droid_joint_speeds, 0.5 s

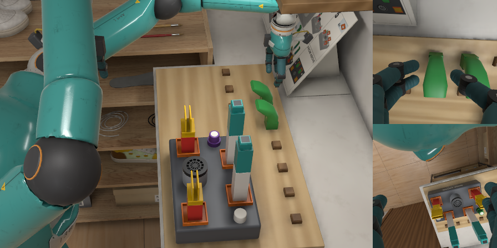R joints 154 37 -59 94 140 -106 18, 216 44 401, 0 0 -100, 0 100 0, 126, tips 0 -75 146, 12 74 147, -12 74 147. L joints 108 78 -85 57 -77 92 -76, 577 491 127, 0 0 -100, 21 -98 0, 41, tips 0 30 145, 12 -29 146, -12 -29 147. Torso joints 429. Base. Camera 495 -622 1030, -10 70 -71, 99 14 0

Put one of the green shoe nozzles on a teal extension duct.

[0.00, 0.00, 0.00, 0.00, 0.00, 0.00, 0.00, 0.00, 0.000, 0.000, 0.000, 0.000, 0.000, 0.000, 0.000, 0.000, 0.000, -0.12, 0.02, 0.00, 0.08, 0.01, -0.13, 0.05, 0.68, 0.000, 0.000, 0.000, 0.000, 0.000, 0.000, 0.000, 0.000, 0.000, 0.000, 0.000, 0.000, 0.000]
